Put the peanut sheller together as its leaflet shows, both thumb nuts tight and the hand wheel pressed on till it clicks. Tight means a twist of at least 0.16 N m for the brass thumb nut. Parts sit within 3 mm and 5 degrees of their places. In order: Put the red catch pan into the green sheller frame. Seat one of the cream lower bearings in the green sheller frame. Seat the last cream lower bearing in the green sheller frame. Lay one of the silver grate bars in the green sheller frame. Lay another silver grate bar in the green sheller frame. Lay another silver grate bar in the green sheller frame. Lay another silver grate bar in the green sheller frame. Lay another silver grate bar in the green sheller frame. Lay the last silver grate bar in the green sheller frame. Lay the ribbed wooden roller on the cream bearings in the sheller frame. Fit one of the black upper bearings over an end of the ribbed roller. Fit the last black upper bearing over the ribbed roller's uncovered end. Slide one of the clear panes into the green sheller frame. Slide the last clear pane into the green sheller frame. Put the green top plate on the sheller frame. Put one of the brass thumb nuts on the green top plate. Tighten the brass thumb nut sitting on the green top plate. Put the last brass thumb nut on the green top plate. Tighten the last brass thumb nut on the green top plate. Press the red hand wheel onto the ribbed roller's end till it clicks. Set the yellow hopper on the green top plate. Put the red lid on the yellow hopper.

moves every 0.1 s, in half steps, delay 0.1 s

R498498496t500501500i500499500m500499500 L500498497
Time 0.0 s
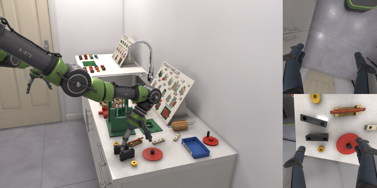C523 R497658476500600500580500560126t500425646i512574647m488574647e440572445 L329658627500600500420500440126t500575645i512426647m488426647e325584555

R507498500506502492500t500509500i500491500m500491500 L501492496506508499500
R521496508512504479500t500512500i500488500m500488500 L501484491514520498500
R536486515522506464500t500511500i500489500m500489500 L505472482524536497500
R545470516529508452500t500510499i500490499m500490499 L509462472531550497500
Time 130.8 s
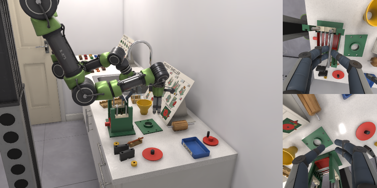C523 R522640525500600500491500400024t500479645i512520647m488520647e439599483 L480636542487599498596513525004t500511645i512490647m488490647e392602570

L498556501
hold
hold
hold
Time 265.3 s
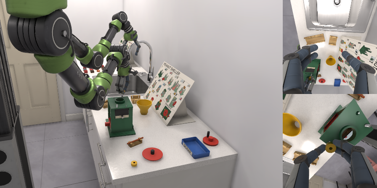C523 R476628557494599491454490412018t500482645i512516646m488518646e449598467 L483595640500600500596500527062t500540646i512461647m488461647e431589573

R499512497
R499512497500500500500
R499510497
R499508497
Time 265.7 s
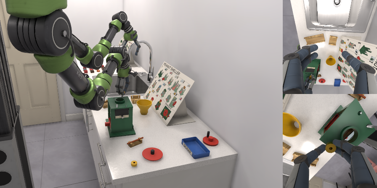C523 R476630557495599491454489412018t500482645i512516646m488518646e449598466 L483595640500600500596500527062t500540646i512461647m488461647e431589573

hold
Rt500514495
Rt500516494i500487495m500484494
Rt500518493i500485494m500483493
Rt500519492m500482493
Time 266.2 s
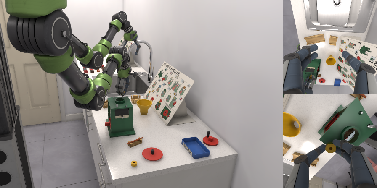C523 R477630557495599491454490412018t500482645i512516646m488518646e449598466 L483595640500600500596500527062t500540646i512461647m488461647e431589573

hold
R497498495
R497492495
R497484495
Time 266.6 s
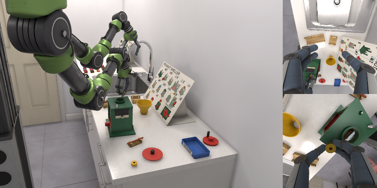C523 R477630557495599491454490412017t500482645i512516646m488518646e449598466 L483595640500600500596500527062t500540646i512461647m488461647e431589573

R499478496t500514495i500489496m500486495
R499478496t500513495i500490496m500487495
hold
hold
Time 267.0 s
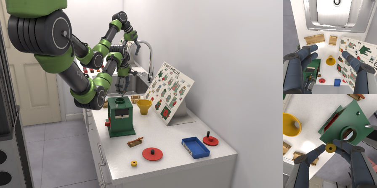C523 R476627556495599491454489412018t500482645i512516646m488518646e449598467 L483595640500600500596500528062t500540646i512461647m488461647e431589573

R499496496
hold
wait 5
R499500496
R499504496502500501500
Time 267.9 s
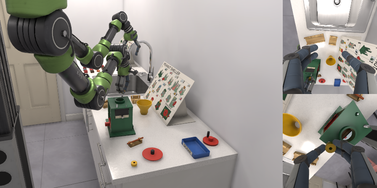C523 R477627556495599491454489412018t500482645i512516646m488518646e449598467 L483595640500600500596500527062t500540646i512461647m488461647e431589573

R501508496
R499512497
R499512497
R499510497
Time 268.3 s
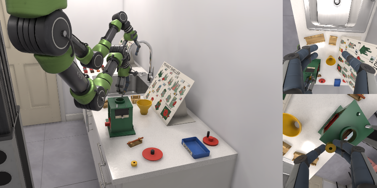C523 R477628556494599491454490412018t500482645i512516646m488518646e449599466 L483595640500600500596500527062t500540646i512461647m488461647e431589573

R499508497
R499508497
hold
hold
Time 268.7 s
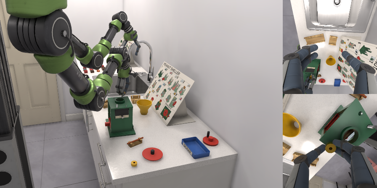C523 R477630556495600492454490412018t500482645i512516646m488518646e449599466 L483595640500600500596500527062t500540646i512461647m488461647e431589573

Rt500516494i500488496m500485495
Rt500518493i500487495m500484494
Rt500520492i500485494m500482493
hold
R497498495t500519492
R497492495
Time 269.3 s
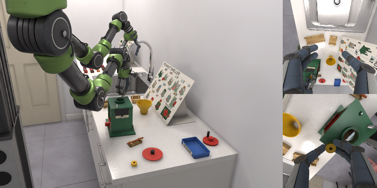C523 R477630556494600492454490412017t500483645i512516646m488518646e449599466 L483595640500600500596500527062t500540646i512461647m488461647e431589573

R497484495
R497478497t500514495i500490496m500486495
R497478497t500513495m500487495
hold
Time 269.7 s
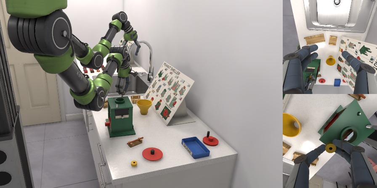C523 R477628556494599492454490412018t500482645i512516646m488518646e449598466 L483595640500600500596500528062t500540646i512461647m488461647e431589573

hold
hold
hold
R497502497
R497504497498500499500
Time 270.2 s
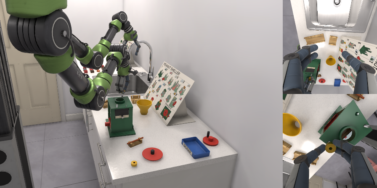C523 R476627556494599492454490412018t500482645i512516646m488518646e449598466 L483595640500600500596500527062t500540646i512461647m488461647e431589573

R495508496
R497510497
R497512497
R499512497
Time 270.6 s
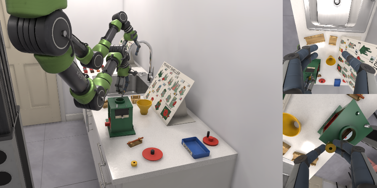C523 R476628556495599491454489412018t500482645i512516646m488518646e449598466 L483595640500600500596500527062t500540646i512461647m488461647e431589573

R499510496
R499508496
hold
Rt500516494i500489496m500485495
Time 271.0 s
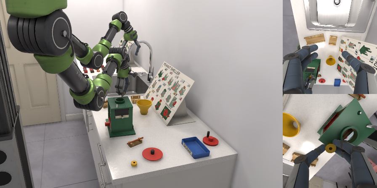C523 R476630556495599491454489412018t500482645i512516646m488518646e449599466 L483595640500600500596500527062t500540646i512461647m488461647e431589573

Rt500518493i500487495m500484494
R499504497t500520491i500485494m500482493
Rt500519492
hold
R497500495
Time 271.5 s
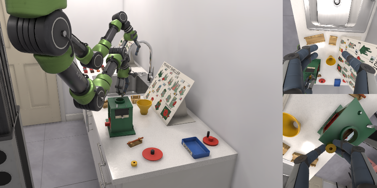C523 R476630556495599491454489412017t500483645i512516646m488518646e449599466 L483595640500600500596500527062t500540646i512461647m488461647e431589573

R497492495
R499484496
R501478498t500516494i500487495m500484494
R501478498t500513496i500490497m500486496
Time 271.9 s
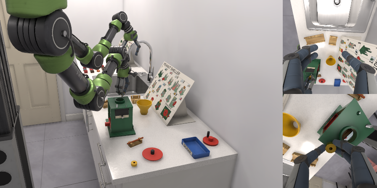C523 R476628556495599491454489412017t500483645i512516646m488518646e449598466 L483595640500600500596500527062t500540646i512461647m488461647e431589573

hold
hold
Rt500514495m500487495
hold
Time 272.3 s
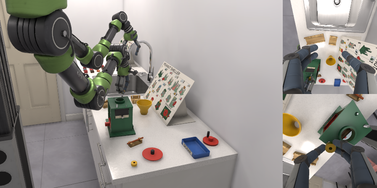C523 R476627556495599491454489412018t500482645i512515646m488518646e449598467 L483595640500600500596500527062t500540646i512461647m488461647e431589573

hold
R497506497514500494500
R495512496524502489500
R493516496524502491500
R495512496514500494500
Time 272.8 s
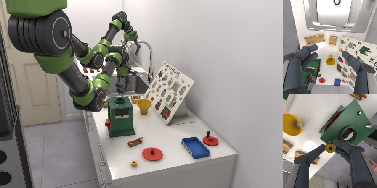C523 R476628556498600498453498412018t500482645i512515646m488518646e447602462 L483595640500600500596500527062t500540646i512461647m488461647e431589573

R497512497
R499512497
R499510497
R499508497
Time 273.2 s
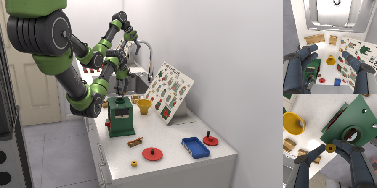C523 R476630556500600502454502411018t500482645i512516646m488518646e446604460 L483595640500600500596500527062t500540646i512461647m488461647e431589573

hold
R499502497
hold
hold
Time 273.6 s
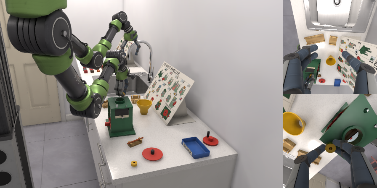C523 R476631556500600502454502411018t500482645i512516646m488518646e446604460 L483595640500600500596500527062t500540646i512461647m488461647e431589573

hold
R499502497
R499506497
R499508497
R499508497
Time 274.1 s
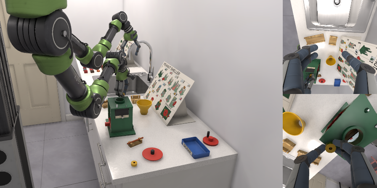C523 R476632556500600502454502411018t500482645i512516646m488518646e446604460 L483595640500600500596500527062t500540646i512461647m488461647e431589573

R501504498500502500500i500491497
R501502498500508500500t500516493i500489496m500485494
R499502497500532500500t500518492i500488495m500483493
R499502497501556498500t500520491i500486495m500482493
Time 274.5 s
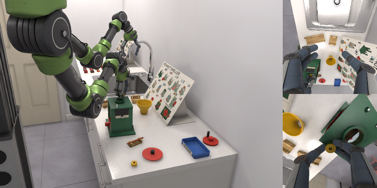C523 R476633556500600502449502414017t500482645i512515646m488518646e446604460 L483595640500600500596500527062t500540646i512461647m488461647e431589573

R499502497501576498500
R499502497501586498500
R499502497503592499500
R499502497503594499500
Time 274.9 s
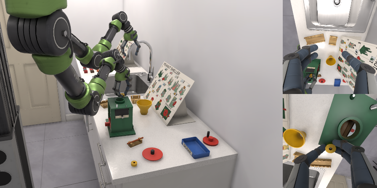C523 R476633556501600502417502445017t500483645i512515646m488518646e444601464 L483595640500600500596500527062t500540646i512461647m488461647e431589573

R499502497501594498500
R499502497500588500500
R501500498501564498500
R501500498501536498500
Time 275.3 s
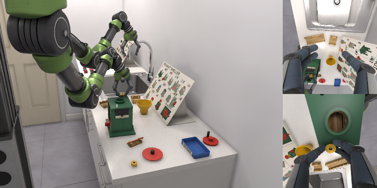C523 R476633556501600502401501490017t500483645i512515646m488518646e443597470 L483595640500600500596500527062t500540646i512461647m488461647e431589573

hold
hold
hold
hold
R501502498t500510496i500493498m500490497
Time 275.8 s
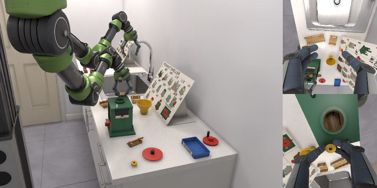C523 R476633556502600502400502496018t500482645i512516646m488518646e443596471 L483595640500600500596500527062t500540646i512461647m488461647e431589573

R501502498500502500500t500499500i500499500m500499500
Rt500499500i500501500m500501500
R501502498500500500500t500498500i500503500m500503500
R501498498t500497500i500504500m500503500
R501494498500500500500t500494500i500507500m500506500
R499488497498500506500i500507500
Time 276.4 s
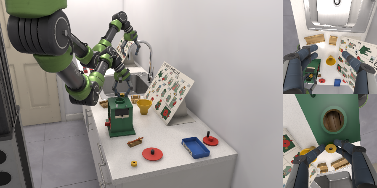C523 R476633556502600501400502496025t500479645i512520646m488522646e443596471 L483595640500600500596500527062t500540646i512461647m488461647e431589573

R497486501497500510500i500505500m500503500
R486490517498500512500t500498500i500502500
R479496527498500512500
R481500509
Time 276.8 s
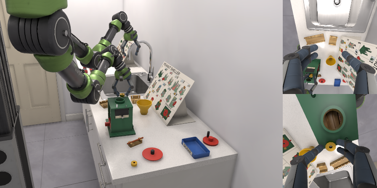C523 R475632557497600500400497496034t500474645i512525646m488525646e444593474 L483595640500600500596500527062t500540646i512461647m488461647e431589573

R488498479
R489500455
R483498447
R464500453
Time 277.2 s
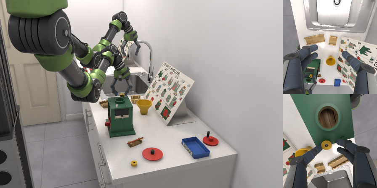C523 R473632557494600500400494496037t500472646i512525646m488525646e444594472 L483595640500600500596500528062t500540646i512461647m488461647e431589573

R446498473t500504499
R436500505t500505499
R443498537t500506499
R473498567t500506499
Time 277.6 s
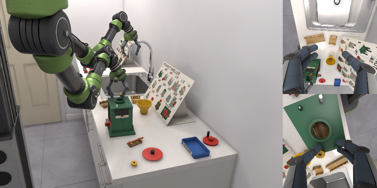C523 R466632552494600500400494497036t500472645i512525646m488525646e440597469 L483595639500600500596500527062t500540646i512461647m488461647e431589573

R514498577
R550500549t500499500
R568498504
R555498465t500498500
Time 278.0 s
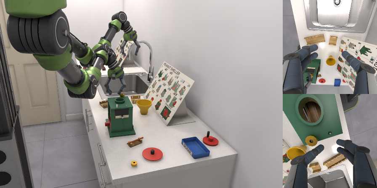C523 R467632563494600499400494496033t500476645i512525646m488525646e442590477 L483595641500600500596500528062t500540646i512461647m488461647e431589573

R530496444
R502498440
R484500445t500500501
R462500459
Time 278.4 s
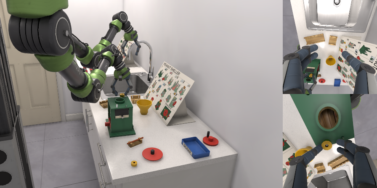C523 R473632555494600500400494496037t500471645i512525646m488525646e443596470 L483595640500600500596500527062t500540646i512461647m488461647e431589573

R446500477t500504500
R438498506
R443498537t500506499
R472498565t500506499
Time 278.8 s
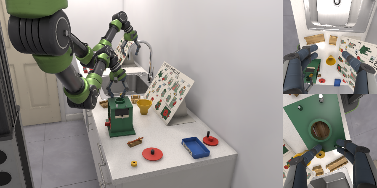C523 R466632551494600500400494497037t500472646i512525646m488525646e440598469 L483595640500600500596500527062t500540646i512461647m488461647e431589573

R509498578
R547500550t500499500
R567498508t500498500
R556498467t500498500
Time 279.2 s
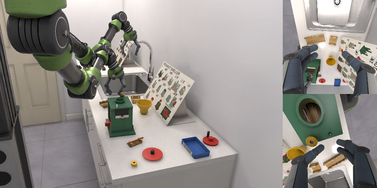C523 R467632563494600499400494496032t500476645i512525646m488525646e442590477 L483595641500600500596500528062t500540646i512461647m488461647e431589573

R530496444t500498500
R502498438
R482498444
R462500459t500502500
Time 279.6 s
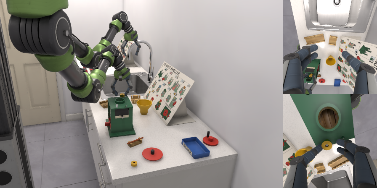C523 R473632556494600500400494496036t500472646i512525646m488525646e444595472 L483595640500600500596500527062t500540646i512461647m488461647e431589573

R446500479
R439500508t500504499
R443498537t500505499
R472498565t500505499
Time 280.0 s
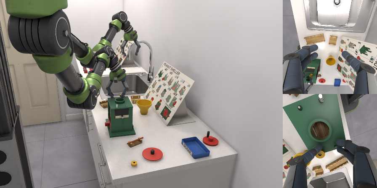C523 R466632551494600500400494497036t500472646i512525646m488525646e440598469 L483595640500600500596500527062t500540646i512461647m488461647e431589573

R511498579t500502500
R547500550t500499500
R567498508
R556498467t500498500
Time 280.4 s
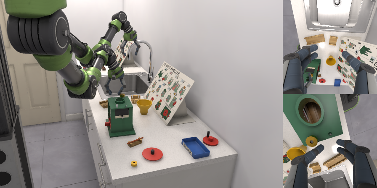C523 R467632563494600499400494496033t500476645i512525646m488525646e442590477 L483595641500600500596500528062t500540646i512461647m488461647e431589573

R533496447
R510498455
hold
R495498490t500501500
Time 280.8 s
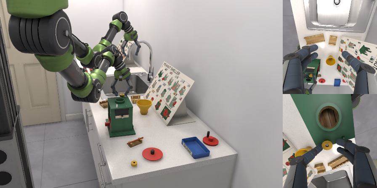C523 R474632556494600500400494496036t500473645i512525646m488525646e444595472 L483595640500600500596500527062t500540646i512461647m488461647e431589573

hold
Rt500502500
Rt500503500
R493498487
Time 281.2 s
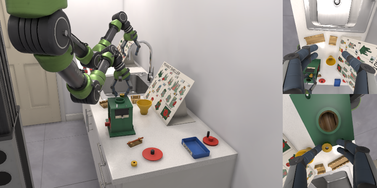C523 R473632556494600500400494496036t500472646i512525646m488525646e444595472 L483595640500600500596500528062t500540646i512461647m488461647e431589573

R487498473t500503500
R473500466t500504500
R455500469
R440500490
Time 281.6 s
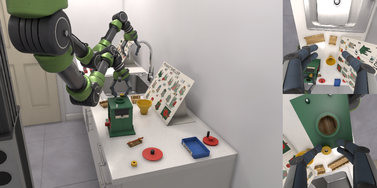C523 R472632553494600500400494496037t500471646i512525646m488525646e443597469 L483595640500600500596500527062t500540646i512461647m488461647e431589573

R437498520t500506498
R457498552t500506498
R493496577t500504499
R532498564t500500501
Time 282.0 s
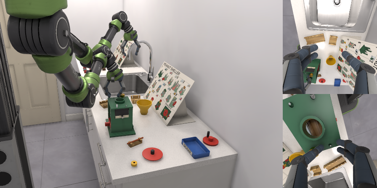C523 R463632556494600500400494496031t500477645i512525646m488525646e440594473 L483595640500600500596500527062t500540646i512461647m488461647e431589573

R563498528t500497500
R564498484t500497500
R544498453
R516498442
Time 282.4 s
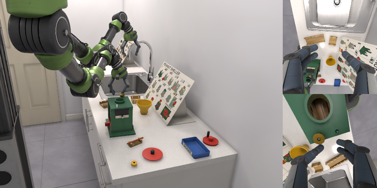C523 R472632561494600499400494496034t500475645i512525646m488525646e444592475 L483595640500600500596500528062t500540646i512461647m488461647e431589573

R493498441
R473500452t500501500
R452500464
R440500490t500504500
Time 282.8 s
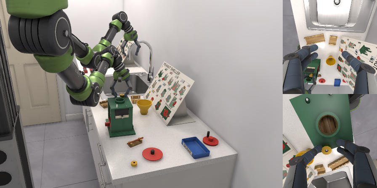C523 R472632552494600500400494496038t500471646i512525646m488525646e442598468 L483595640500600500596500527062t500540646i512461647m488461647e431589573

R437498522
R457498552t500505499
R491496577t500504499
R534498565
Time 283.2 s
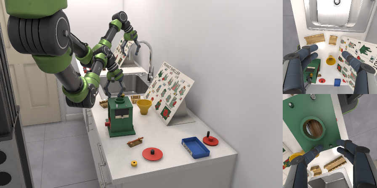C523 R464632554494600500400494497032t500476645i512525646m488525646e439597470 L483594639500600500596500527062t500540646i512461647m488461647e431589573

R571500526t500499500
R571498486t500498500
R543498461
R510496453
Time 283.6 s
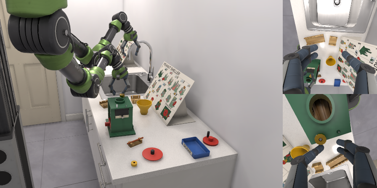C523 R472633562494600499400494496033t500476645i512525646m488525646e444591476 L483595641500600500596500528062t500540646i512461647m488461647e431589573

R493496456
R483498459
R476500463t500501500
R480500469
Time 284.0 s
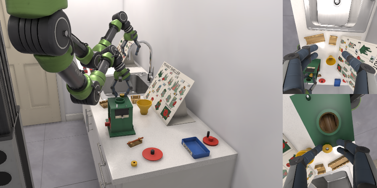C523 R473632554494600500400494496037t500472645i512525646m488525646e443597469 L483595640500600500596500527062t500540646i512461647m488461647e431589573

R498500472t500503500
R517498493t500504500
R529498521
R522498538t500501500
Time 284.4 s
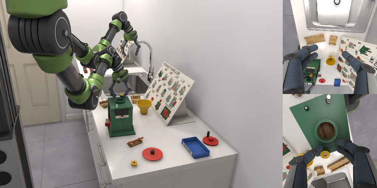C523 R473632551494600500400494496034t500474645i512525646m488525646e444598468 L483595640500600500596500528062t500540646i512461647m488461647e431589573

R503498537t500499500
R487498515
R482498490
R482498471
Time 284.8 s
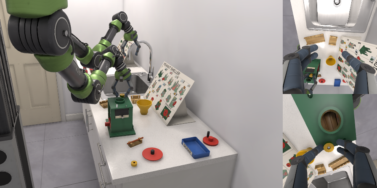C523 R474632556494600500400494496035t500473646i512525646m488525646e444595472 L483595640500600500596500527062t500540646i512461647m488461647e431589573

R476498461
R480498464t500503499
R498500472t500504499
R516500495t500504499
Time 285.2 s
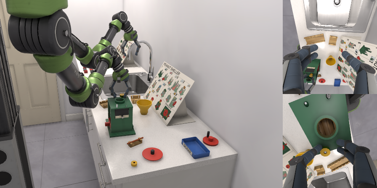C523 R471632551494600500400494496036t500472645i512525646m488525646e443599468 L483595640500600500596500527062t500540646i512461647m488461647e431589573

R531500522t500501500
R528498538501480498500
R517496533501442496500
R505496516502408494500
